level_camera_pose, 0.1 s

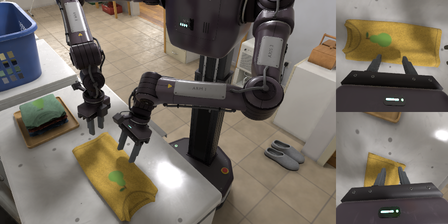R -264 598 592, -12 99 -10, 48 14 87, 34. L -140 611 489, -35 88 -31, -65 0 76, 60. Base. Camera 665, 0 66 75, 100 0 0
R434650398488599490548514587034 L465653372465588469435500576060 B500500500

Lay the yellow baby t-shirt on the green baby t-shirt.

R431648393487599489535514593041
